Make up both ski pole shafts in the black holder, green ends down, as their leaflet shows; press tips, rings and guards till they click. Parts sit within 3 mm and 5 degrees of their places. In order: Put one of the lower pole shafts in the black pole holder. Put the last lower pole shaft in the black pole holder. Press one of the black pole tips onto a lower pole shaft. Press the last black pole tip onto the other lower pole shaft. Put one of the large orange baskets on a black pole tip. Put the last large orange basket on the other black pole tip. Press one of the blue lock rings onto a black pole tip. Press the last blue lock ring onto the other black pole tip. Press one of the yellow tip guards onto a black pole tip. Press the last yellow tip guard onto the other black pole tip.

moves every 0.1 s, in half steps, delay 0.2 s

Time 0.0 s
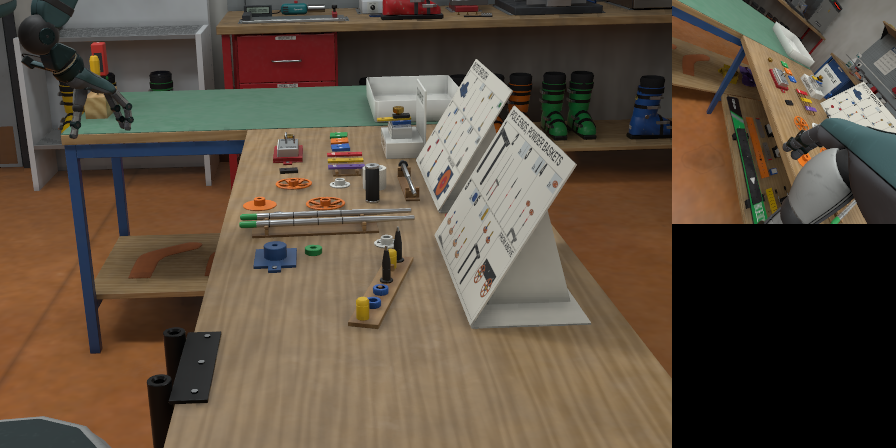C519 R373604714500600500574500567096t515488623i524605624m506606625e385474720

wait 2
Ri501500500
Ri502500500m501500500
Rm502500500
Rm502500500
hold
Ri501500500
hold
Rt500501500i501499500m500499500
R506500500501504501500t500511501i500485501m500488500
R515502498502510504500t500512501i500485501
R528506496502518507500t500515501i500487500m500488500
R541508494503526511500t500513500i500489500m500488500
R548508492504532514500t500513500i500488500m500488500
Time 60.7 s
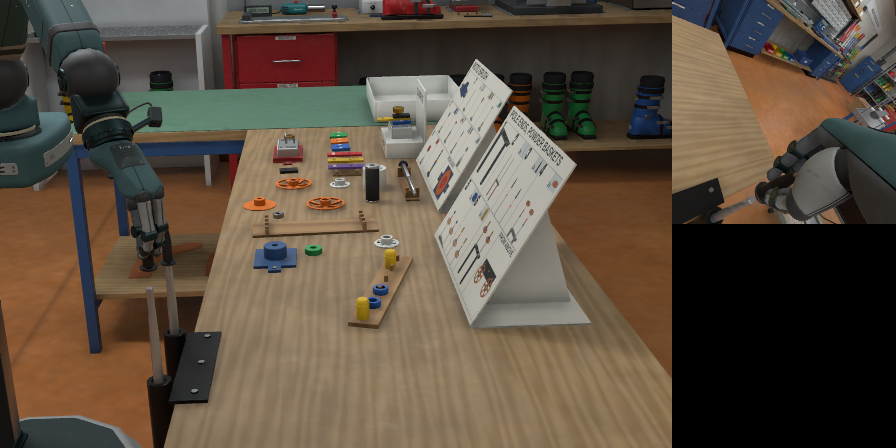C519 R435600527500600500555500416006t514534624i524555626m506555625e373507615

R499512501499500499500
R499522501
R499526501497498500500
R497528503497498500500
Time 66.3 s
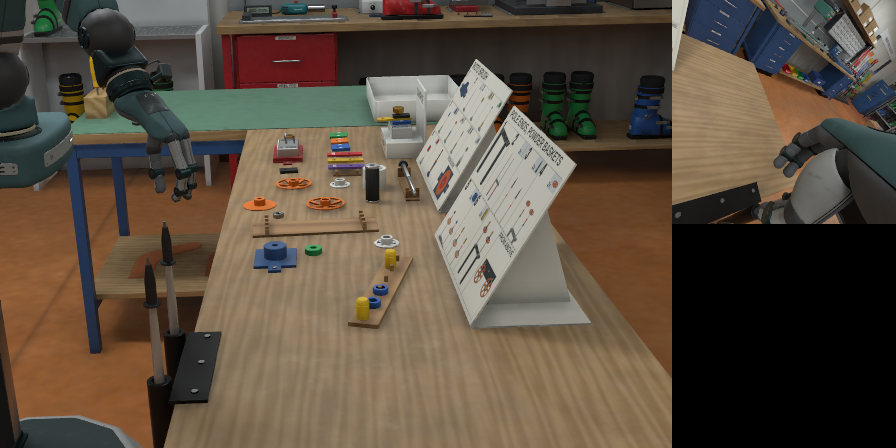C519 R439590563501600498569498427040t515520624i524574626m506575625e365491638

R521508614503480500500
R521510614503480500500
R520512615501478501500
R520514615500476500500
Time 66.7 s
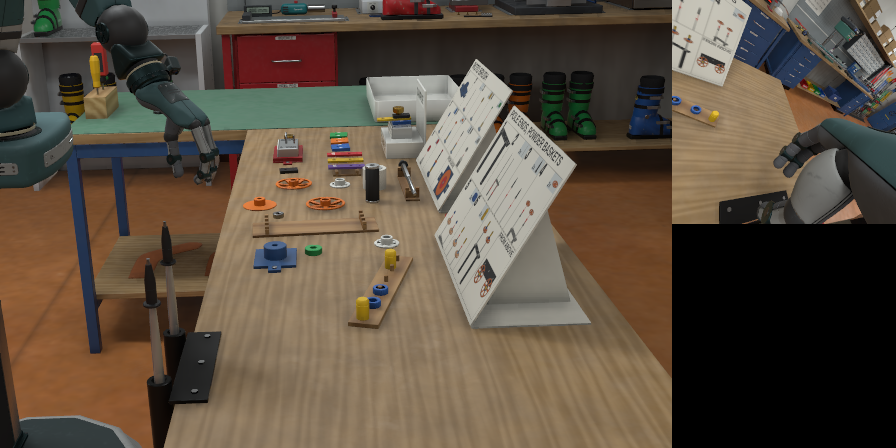C519 R442591586501600498578498438040t515520624i524574626m506575625e362487647

R521514614501476499500
R523516615503476500500
R522516616503476500500
R520518615501474501500
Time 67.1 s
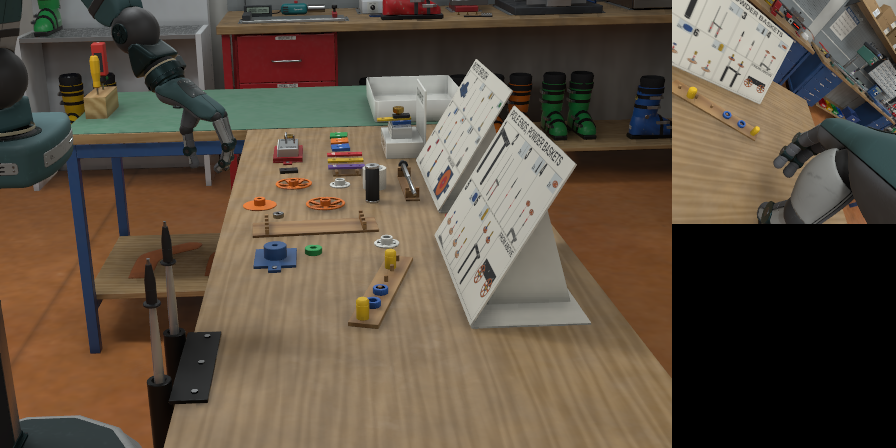C519 R446594610501600498588498452040t515520624i524574626m506575625e359486654

R522518616501472501500
R522518616503472500500
R520520618503472500500
R520520618503472500500
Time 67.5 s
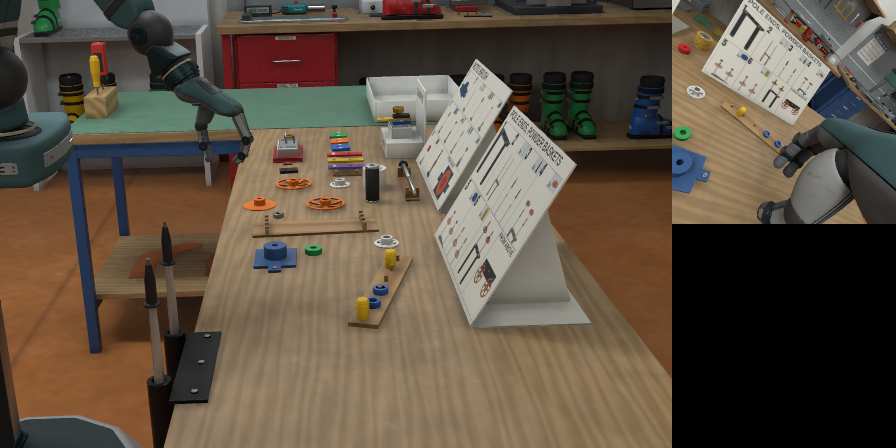C519 R449598633501600499596499470040t515520624i524574626m506575625e359485658

R519520617503472500500
R519522617503472500500
R519522617503472500500
R519524617503472500500
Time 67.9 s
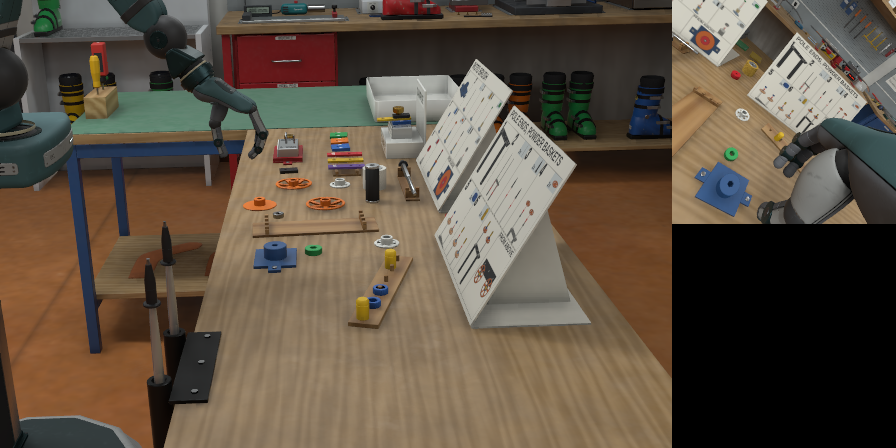C519 R453602656501600499600499490040t515520624i524574626m506575625e363486662

R519526617501472499500
R519524617501474499500
R517526618501474501500
R516528617501474501500
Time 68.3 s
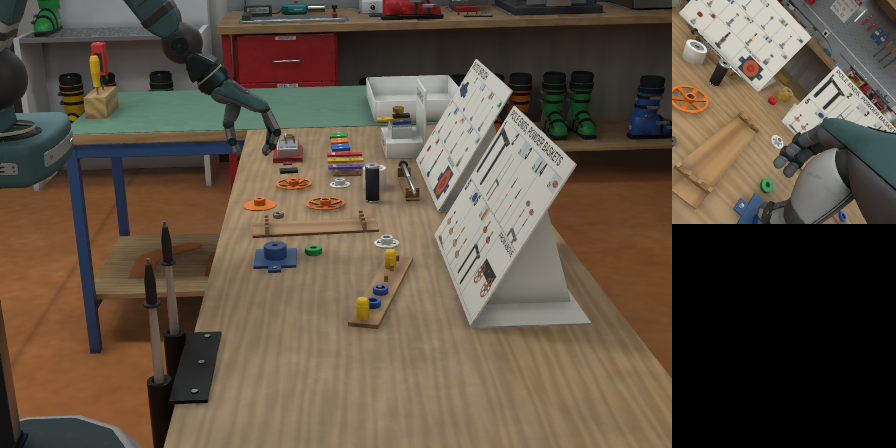C519 R457607679501600499599499510040t515520624i524574626m506575625e370488667

R516528617503476500500
R517528615503478500500
R517530615501478499500
R516532614501478499500
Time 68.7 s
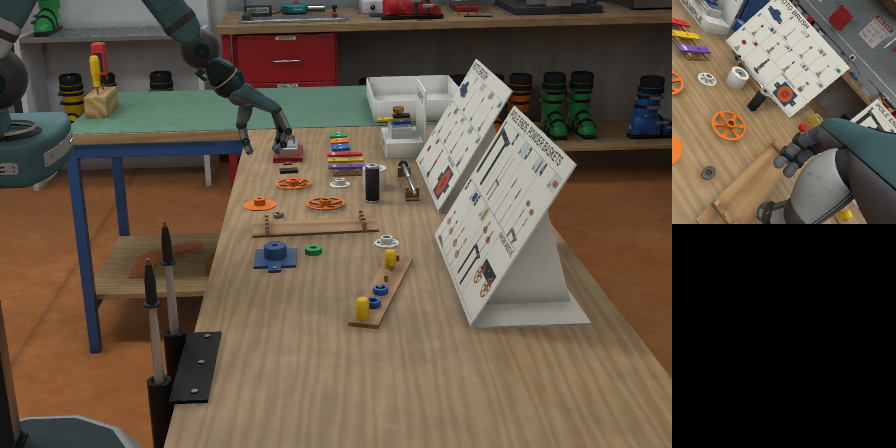C519 R460613703500600500596500528040t515520624i524574626m506575625e379493676

R514532615500480500500
R514532613501480501500
R516534611501482499500
R514536613501482499500
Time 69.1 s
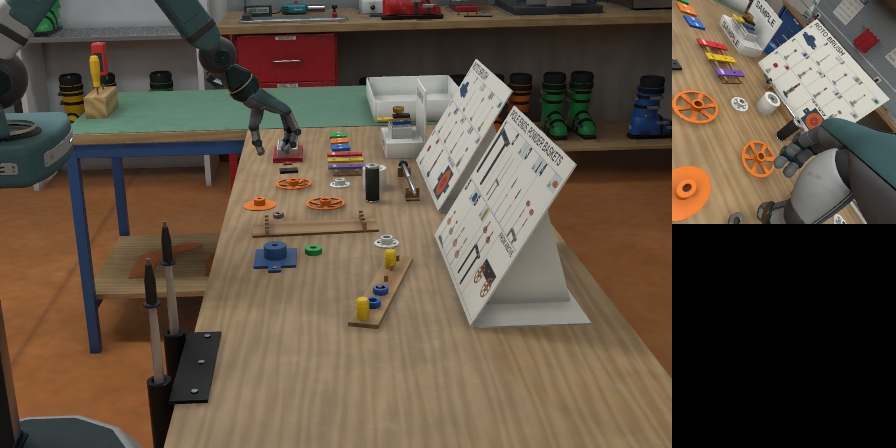C519 R463619726500600500591500542040t515520624i524574626m506575625e387500686

R514536610501484499500
R514538610501484499500
R514538610500486500500
R514540607501486501500
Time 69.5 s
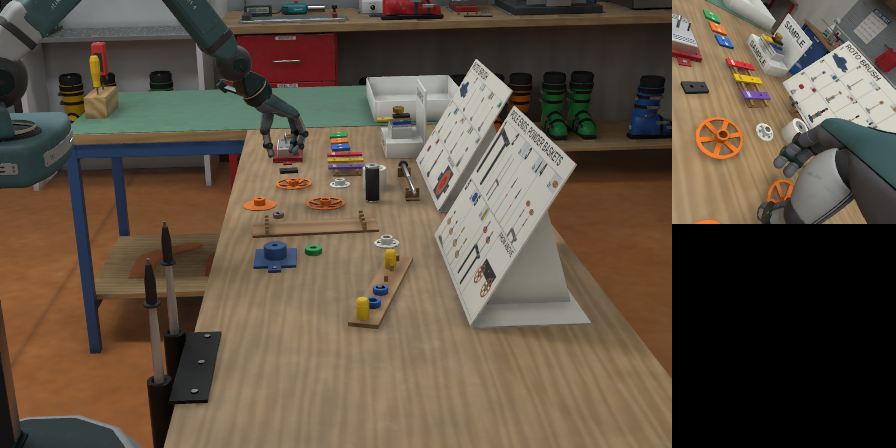C519 R467627748500600500584500554040t515520624i524574626m506575625e393510698

R514538601501488499500
R511530580501490499500
R506522556501494499500
R503512530
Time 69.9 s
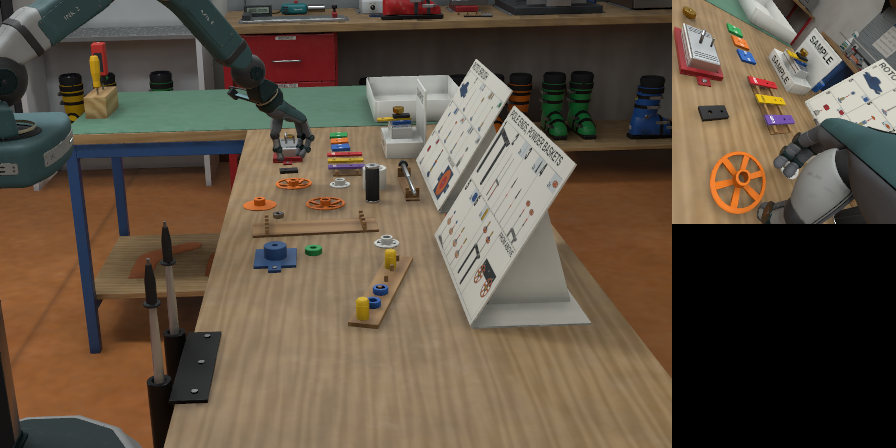C519 R470635770499600499579501561040t515520624i524574626m506575625e397522708

hold
hold
hold
R499520501
